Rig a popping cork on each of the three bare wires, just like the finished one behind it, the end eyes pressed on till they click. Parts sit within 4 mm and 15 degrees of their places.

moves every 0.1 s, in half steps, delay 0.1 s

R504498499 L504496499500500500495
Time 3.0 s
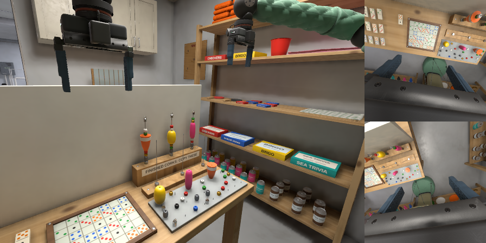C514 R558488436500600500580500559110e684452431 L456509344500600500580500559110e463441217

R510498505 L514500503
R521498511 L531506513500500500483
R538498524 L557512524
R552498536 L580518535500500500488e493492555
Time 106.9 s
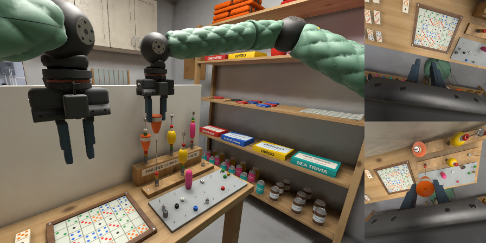C514 R480538387500600500577500564039e600460423 L453540325500600500578500563024e437501201

R503526500
R504518499
R503516497
R503524500
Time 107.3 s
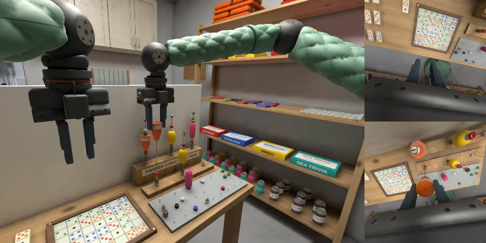C514 R480543387500600500577500564039e599461424 L453540325500600500578500563024e437501201

R503538500
R503548500
R503552500e474530504
R503552497e474526502
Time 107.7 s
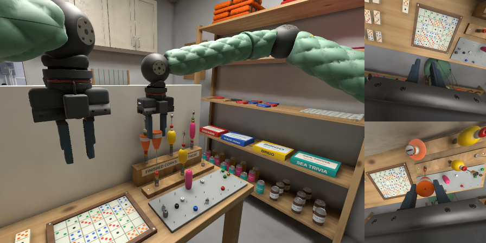C514 R480553388500600500577500564039e597466426 L453540325500600500578500563024e437501201

R503550497
R504546499
R504536502
R503518500
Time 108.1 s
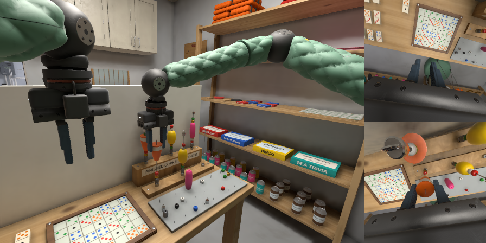C514 R480562387500600500577500564039e595470427 L453540325500600500578500563024e437501201

hold
hold
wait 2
R503498500500500500512
hold
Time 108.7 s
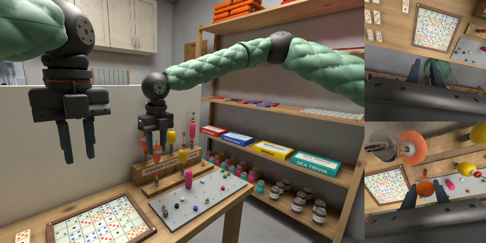C514 R480563387500600500577500564039e595470427 L453540325500600500578500563024e437501201

hold
hold
hold
hold
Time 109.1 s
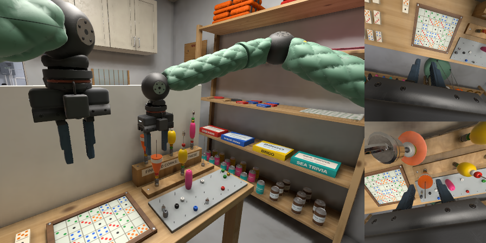C514 R480564387500600500577500564051e595470427 L453540325500600500578500563024e437501201

hold
hold
R503478500
R503456500e498490491
R503428500e502476487
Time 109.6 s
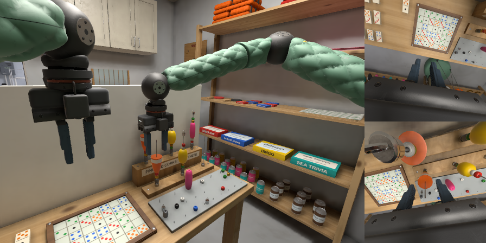C514 R479561387500600500577500564051e595468426 L453540325500600500578500563024e437501201

R507414499500500500497e505474487
R515414502500494500500e514478495
R527432505500488500497
R545452513500480500500
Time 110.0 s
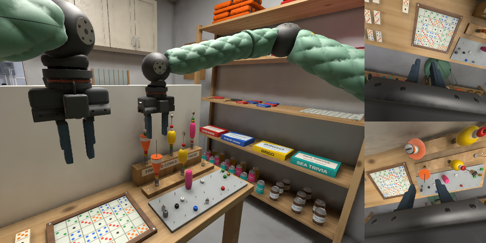C514 R481546388500600500575500566045e601462425 L453540325500600500578500563024e437501201

R563470519500476500497
R584490521500470500500e562508535
R598506524500466500497e575514540
R605522526500462500500e579526545
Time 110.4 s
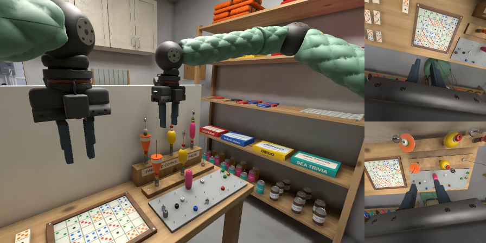C514 R497542392500600500559500580039e616461432 L453540325500600500578500563024e437501201

R603536528500462500497e577536546
R601546527500462500500e573542544
R596552526499462499497e569546540
R592558524499462499500e563550537
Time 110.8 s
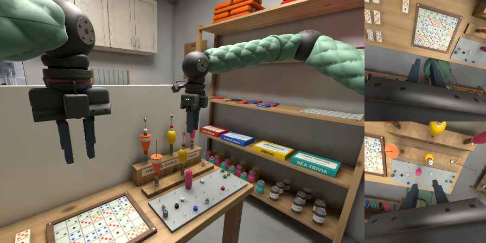C514 R515549397499600500539500592033e634468441 L453540325500600500578500563024e437501201

R588564523501462499497e565550536
R584566521501462499500e559552533
R580574519500462500497e554556529
R571578519500462500500e548558526
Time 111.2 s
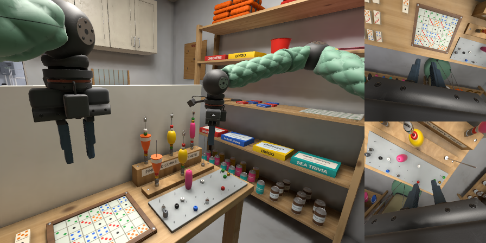C514 R532563402500600500512500599027e648478447 L453540325500600500578500563024e437501201

R564582517500464500497e540558523
R552578512500468500500e526554520
R536568507500474500500
R522556504500486500500
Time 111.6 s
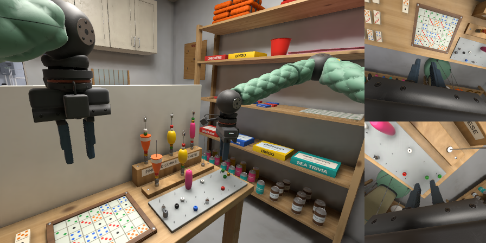C514 R544579405499600500488500599024e656488451 L453540325500600500578500563024e437501201

R513546502
R507530502
R503520500500500500500
R503508500
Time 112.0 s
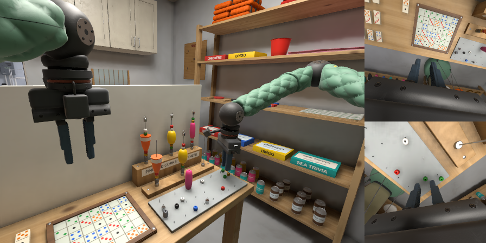C514 R546588406500600500484500599024e656492453 L453540325500600500578500563024e437501201

hold
hold
hold
R501512499
R501528499e481514503
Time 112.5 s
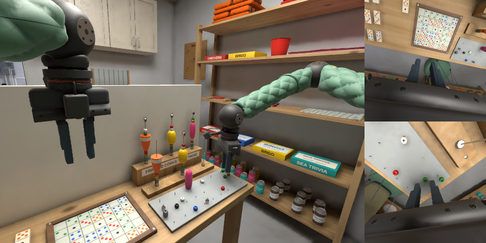C514 R546590406500600500484500599024e656493453 L453540325500600500578500563024e437501201

R501536499
R503532500
R504524499
R503516500
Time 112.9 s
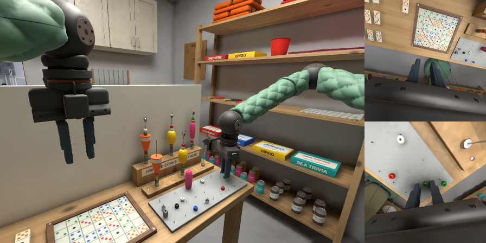C514 R546597406500600500484500599024e654496454 L453540325500600500578500563024e437501201

hold
hold
hold
R504498499500500500476
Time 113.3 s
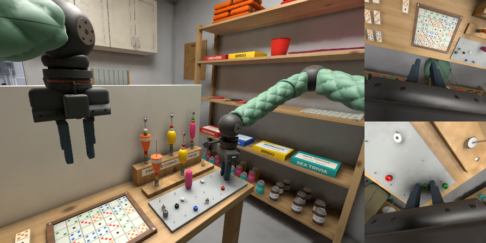C514 R546598406500600500484500599024e653497454 L453540325500600500578500563024e437501201

hold
hold
hold
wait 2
R501482499
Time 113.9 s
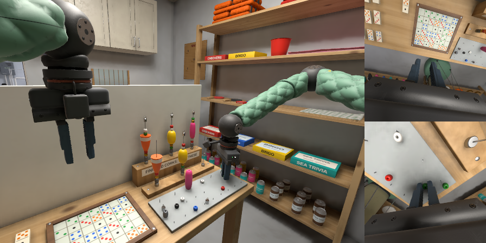C514 R546598406500600500484500599012e654497454 L453540325500600500578500563024e437501201

R500462500
R496434498500508500500e500468492
R490416495500518500500e496456487
R476400492500530500500e485448484
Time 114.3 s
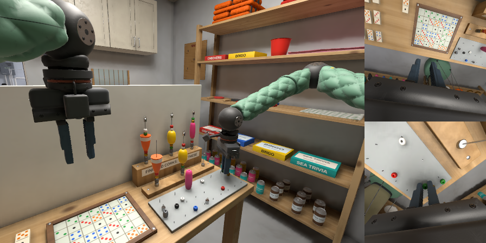C514 R545587405500600500490500599012e655490452 L453540325500600500578500563024e437501201

R462396488500536500500e473446482
R446394485500540500500
R434400481500542500500
R426412478500542500500
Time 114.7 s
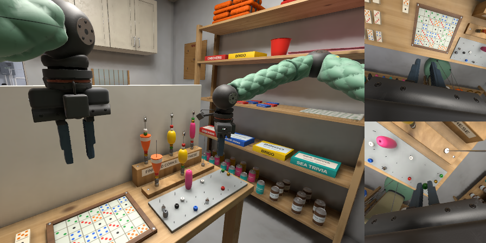C514 R534567402500600500517500599012e648479448 L453540325500600500578500563024e437501201

R419420476500540500500e418452469
R412428475500540500500e410454466
R408434473501540501500e404460463
R402444470501540501500e400470461
